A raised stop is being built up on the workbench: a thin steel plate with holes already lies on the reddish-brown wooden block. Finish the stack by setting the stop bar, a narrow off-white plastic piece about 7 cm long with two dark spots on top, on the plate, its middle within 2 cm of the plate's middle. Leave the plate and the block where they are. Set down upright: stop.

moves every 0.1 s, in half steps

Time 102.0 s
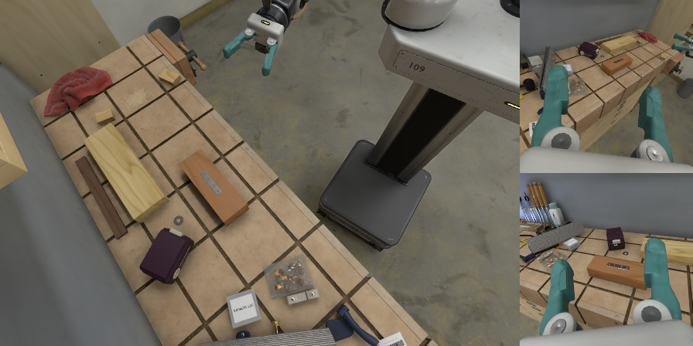C566 R484599354453508412413485546072e547538437 L580573268402517512513506599072e641509317

R503498500500500500460 L503498500
R495496493501500499460
R485490484504498496460 L503500500
R470486465509496490500
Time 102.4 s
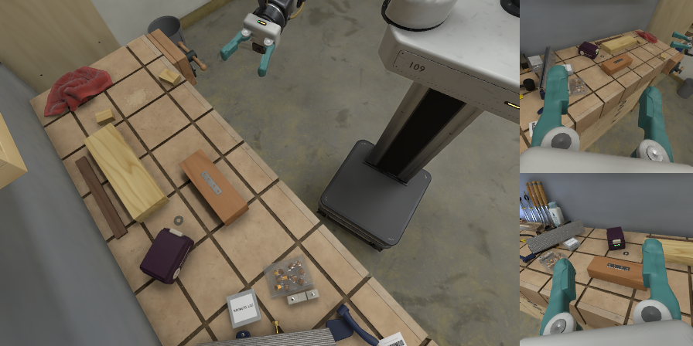C566 R482598352454510412412486545058e546537436 L580573269402517512513506599072e641509317

R456480445514496481461
R452480428520496475500
R458486417525496472500
R472494414528498471500
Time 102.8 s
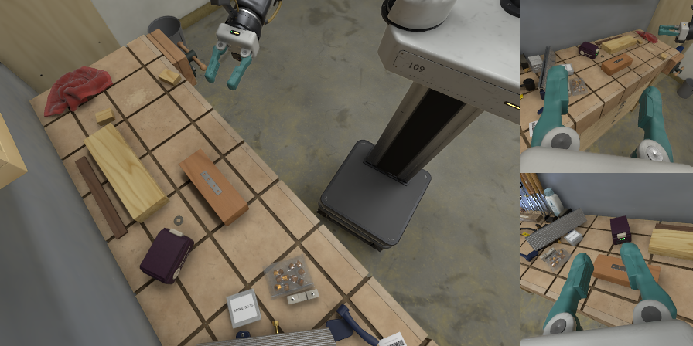C566 R473596337461531413409496540029e539530424 L580574268402517512513506599072e641509317

R488502411528500471500 L503498500
R502510411530504473500
R516520407531508474500
R528528405530512478500
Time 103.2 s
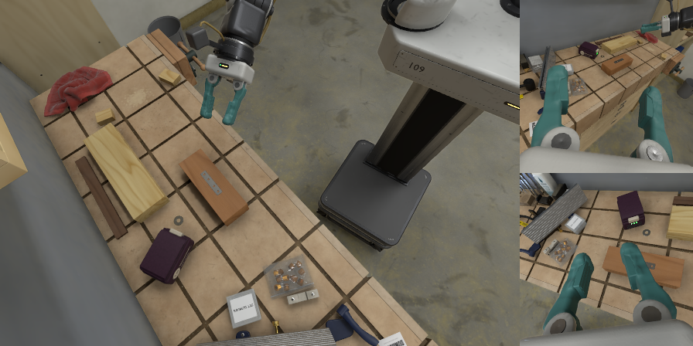C566 R473598321466552421409504542029e533524407 L580573268402517512513506599072e641509317

R540536404529514483500e447534466
R549540409526518489500e427568492
R553540416522524493500
R555538417515528498500
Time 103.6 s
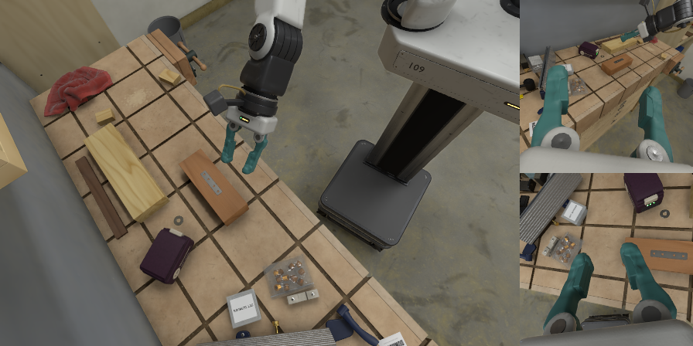C566 R482608300462569439417504556029e521533400 L580573268402517512513506599072e641509317

R559542416513530501500
R562544416510532504500
R563546420507534507500
R563548423503536508500
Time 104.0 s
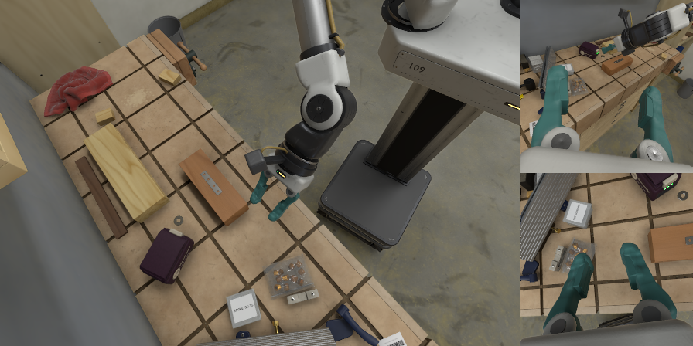C566 R494617283448571453432498573029e513543380 L580573268402517512513506599072e641509317

R562550424499538510500
R559550427496540510500
R558552429496540510500
R555556429494538510500
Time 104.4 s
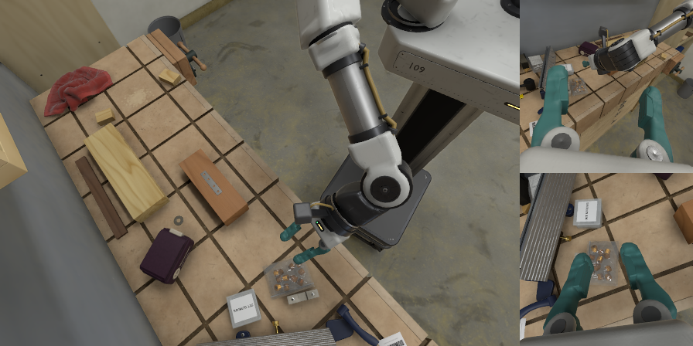C566 R505628267432566468454496589029e517555353 L580573268402517512513506599072e641509317

R551558430492538512500
R544560435492534512500
R540560440491530510500
R530554452493520507500
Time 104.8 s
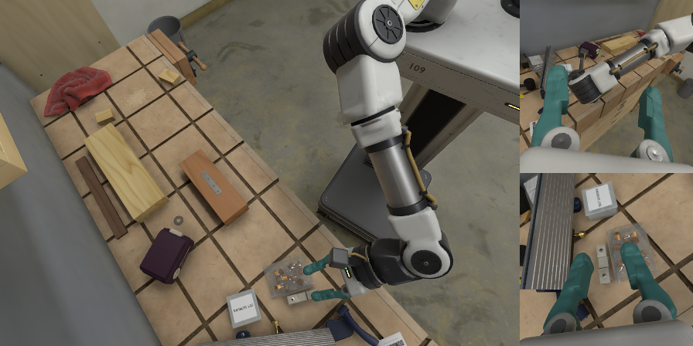C566 R513640253422560481476499597029e531571333 L581573268402517512513506599072e641509317

R519542466
R509524484
hold
hold
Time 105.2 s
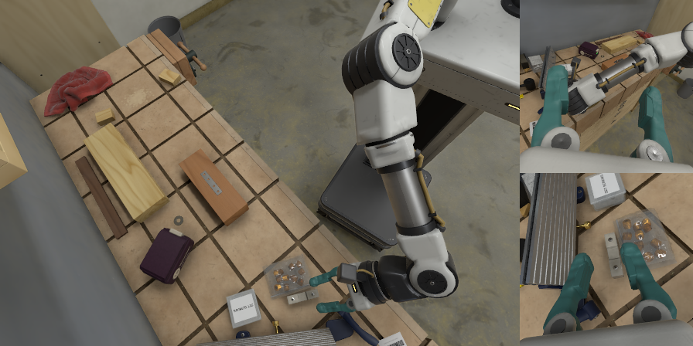C566 R515644250421559483478499598029e538578328 L581573268402517512513506599072e641509317

hold
hold
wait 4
R492508503
R483522501
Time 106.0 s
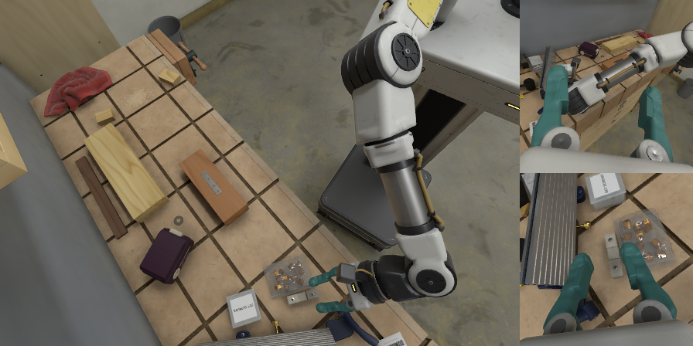C566 R515644250421559482478499598029e538578328 L581573268402517512513506599072e641509317

R474540499497500500500
R470548498
R474548499
R482538500
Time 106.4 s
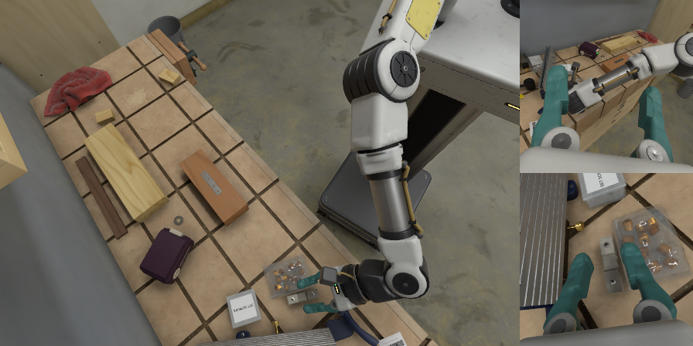C566 R509653249421559482478500598029e541585327 L580573268402517512513506599072e641509317

R492524500
R496512502500500500471
hold
R499502501
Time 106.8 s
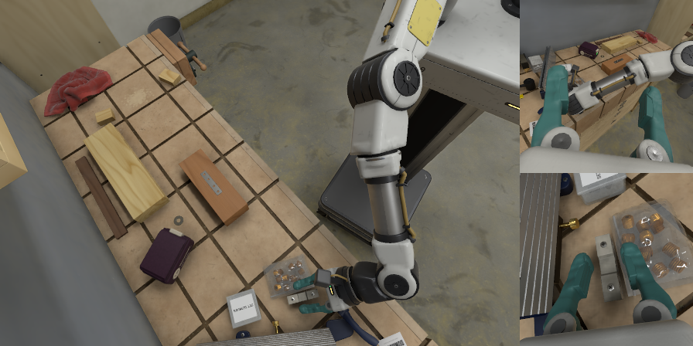C566 R507657249421559482478500598029e543589327 L581573268402517512513506599072e641509317

hold
R500500503
hold
hold
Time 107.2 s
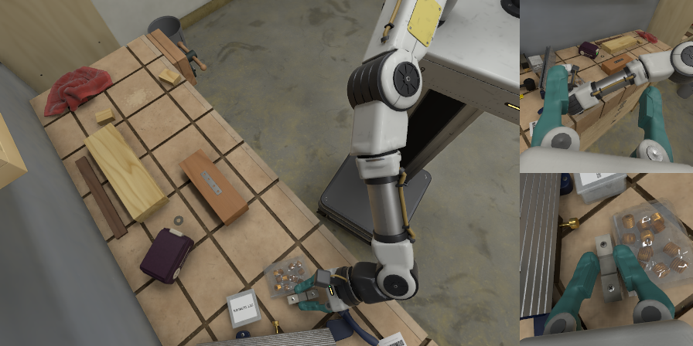C566 R507658249421559482478500598015e543589327 L581573268402517512513506599072e641509317

hold
hold
R500492503
R500484503
R499466504
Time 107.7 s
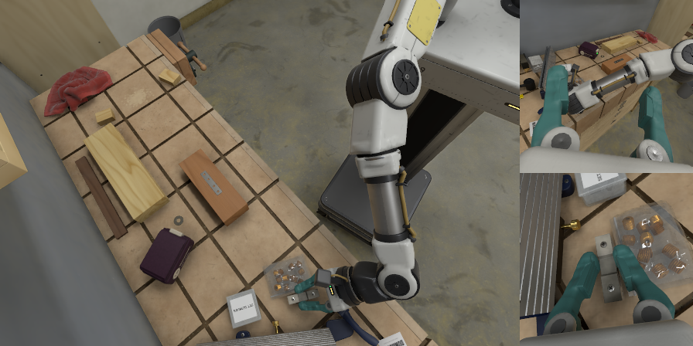C566 R507657249421559482478500598015e542588327 L581573268402517512513506599072e641509317

R499446504
R494424510
R483410522500504500500
R464420546500506500500
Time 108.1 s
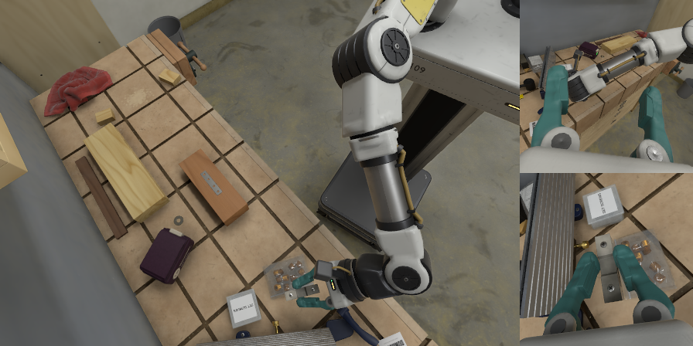C566 R505641252421559483479501598015e535577330 L581573268402517512513506599072e641509317

R447440565500506500500
R435466582500506500500
R430486588501508499500
R429498589501508499500e446478567
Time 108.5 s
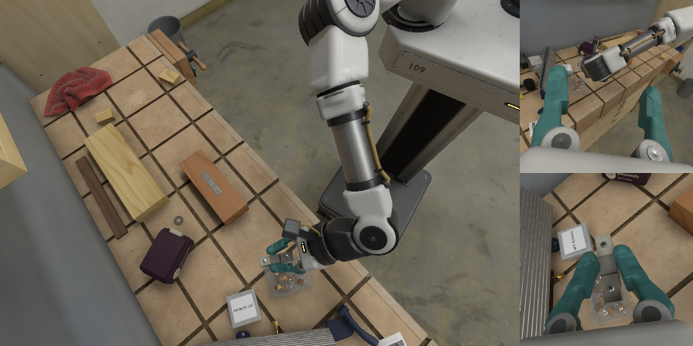C566 R492635268420559486483501599015e523567341 L580573268402517512513506599072e641509317

R429500589500508500500
R432500589500508500500
R430498591500508500500
R432500589501508499500
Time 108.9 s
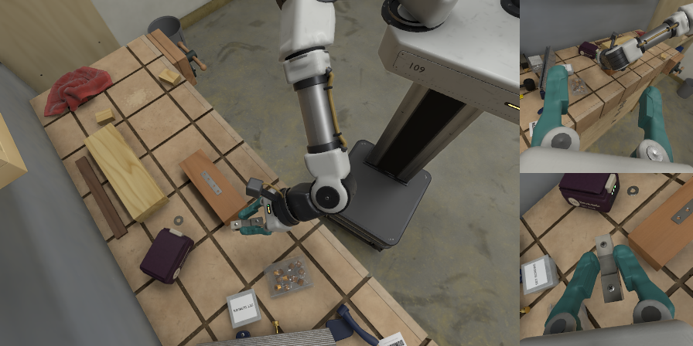C566 R478635286420559490488501599015e514562355 L580573268402517512513506599072e641509317

R430504588501508501500
R435510582501506501500
R443510573500506500500
R459510555
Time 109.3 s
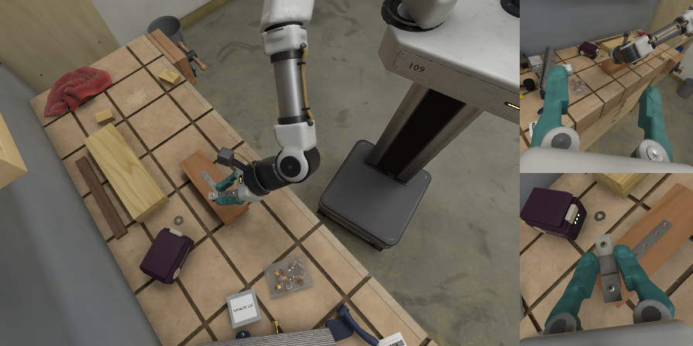C566 R467637300419559493492500600015e510559367 L580573268402517512513506599072e641509317

R475506537
R490502518
hold
R501498501
hold
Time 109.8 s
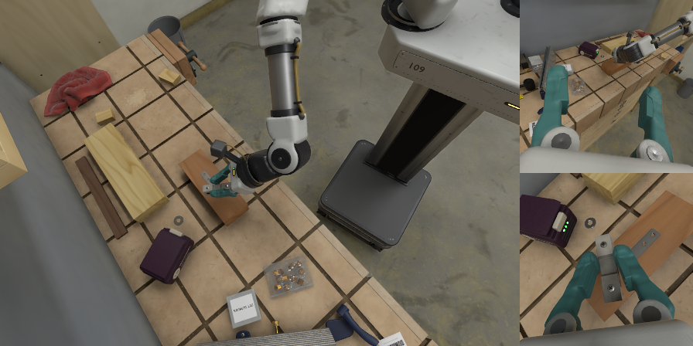C566 R463638304419559494493500600015e509559370 L580573268402517512513506599072e641509317

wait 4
R503496500
hold
hold
hold
R495500509
R488504519
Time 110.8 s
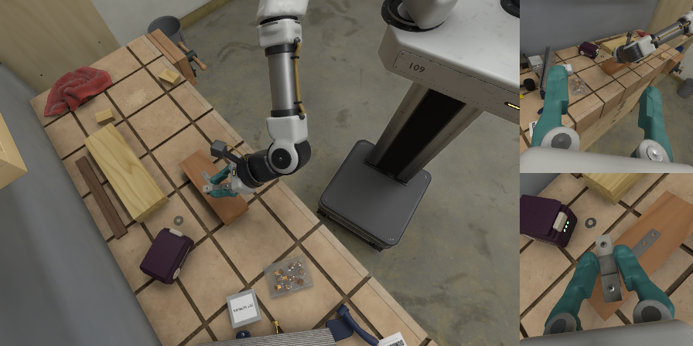C566 R463638305419559494493500600015e509559370 L580573268402517512513506599072e641509317

R478508531
R471512539500502500500
R472522534
R480532525
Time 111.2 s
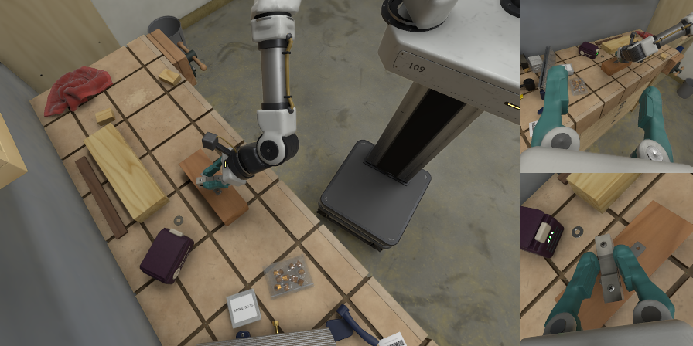C566 R457641311419559495493500600015e508560374 L580573268402517512513506599072e641509317

R491530513
R498520506
R503510503
R504504501
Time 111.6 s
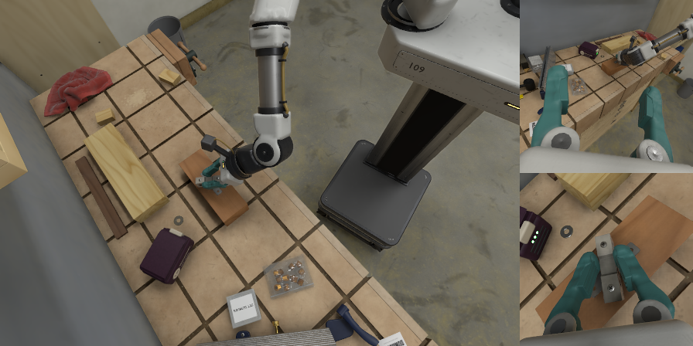C566 R456646313419559495493500600015e507563374 L580573268402517512513506599072e641509317

R503502500
hold
hold
hold
R500498500500500500500
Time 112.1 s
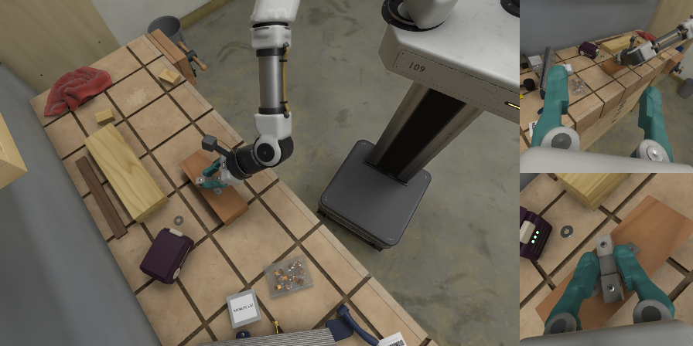C566 R456646313419559495493500600015e507563374 L580573268402517512513506599072e641509317

hold
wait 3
R501498501500500500519
hold
hold
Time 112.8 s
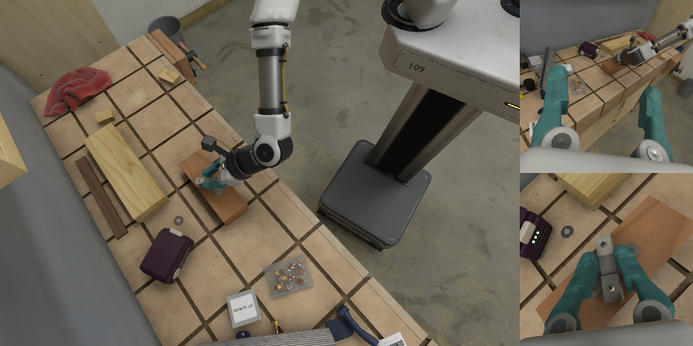C566 R456646313419559495493500600015e507563374 L580573268402517512513506599072e641509317

hold
hold
hold
R504496501500500500538
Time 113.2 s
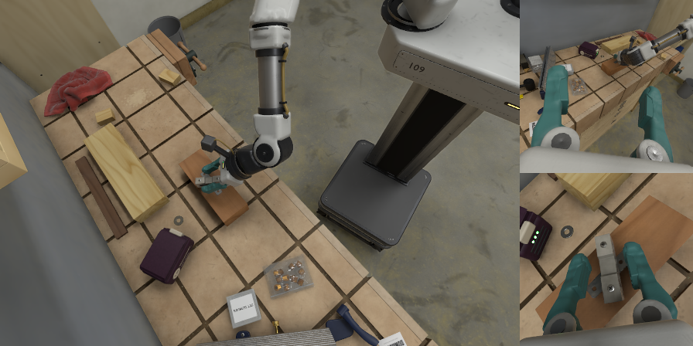C566 R456646313419559495493500600034e507563374 L580573268402517512513506599072e641509317

R509488502
R516474503
R529454504
R540438503
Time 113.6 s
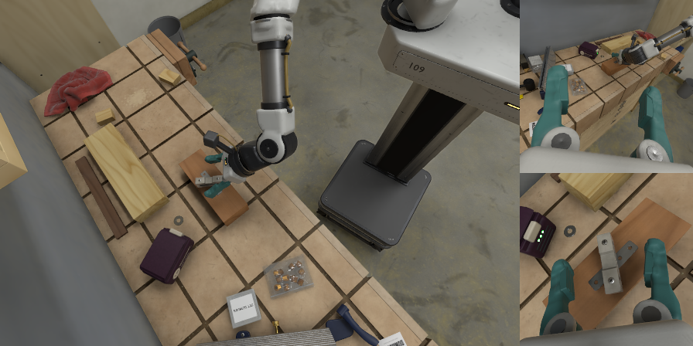C566 R458642313419559494493500600072e508559375 L580573268402517512513506599072e641509317

R550432504
R553436504
R543454503
R529470504
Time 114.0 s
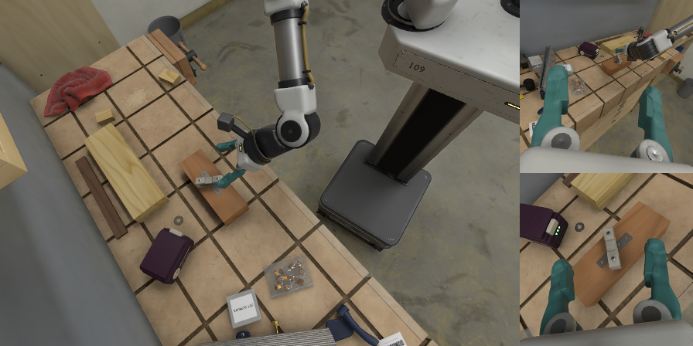C566 R468630314419559494493500600072e510549378 L580573268402517512513506599072e641509317

R514486502
hold
hold
hold
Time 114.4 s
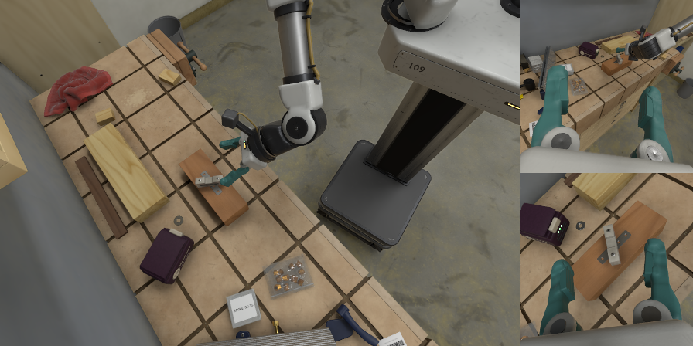C566 R470628314419559495493500600072e511548378 L580573268402517512513506599072e641509317

hold
hold
hold
hold
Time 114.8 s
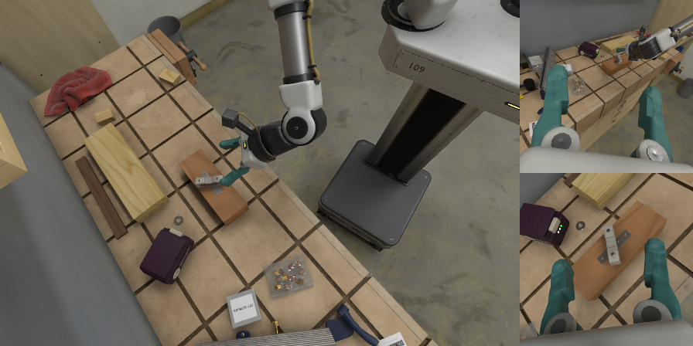C566 R470628314419559495493500600072e511548378 L580573268402517512513506599072e641509317

hold
hold
hold
hold
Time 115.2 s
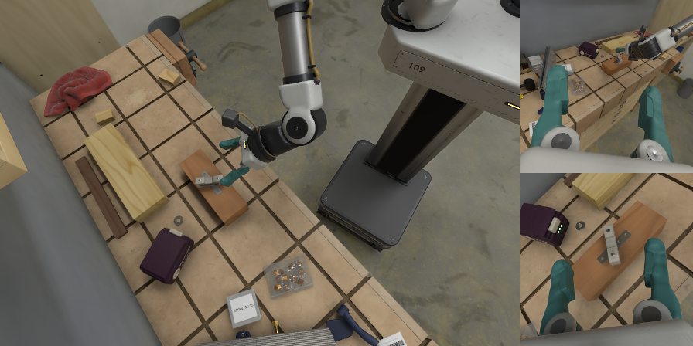C566 R470628314419559495493500600072e511548378 L580573268402517512513506599072e641509317

done
